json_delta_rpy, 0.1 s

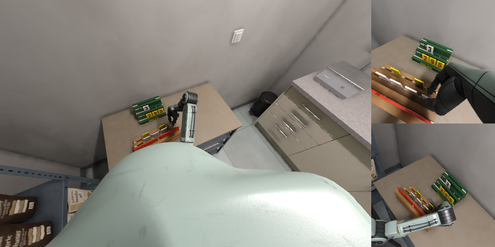R 539 -66 141, -34 30 -89, 93 24 -27, 2, tips 24 30 149, 27 60 147, 7 43 87, -12 40 81. Camera 92 -21 889, 46 -15 -87, -31 -95 0

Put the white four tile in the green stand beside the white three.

{"arm": {"position": {"x": -0.7, "y": 0.1, "z": -6.6}}}
